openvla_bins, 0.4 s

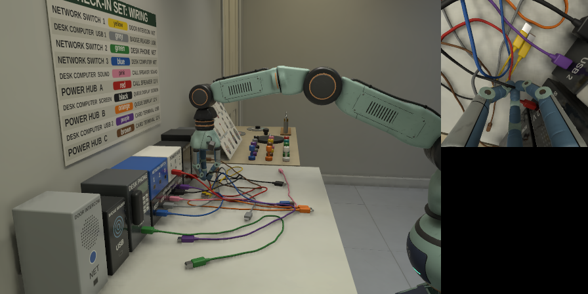R -46 90 1135, 2 98 22, -96 -4 26, 1, tips 0 -8 149, 8 5 148, -7 5 149. Base. Camera 381, -1 -98 -22

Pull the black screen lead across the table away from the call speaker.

131 111 125 128 128 128 5 128 128 128 128 128 128 128 128 128 128 128 128
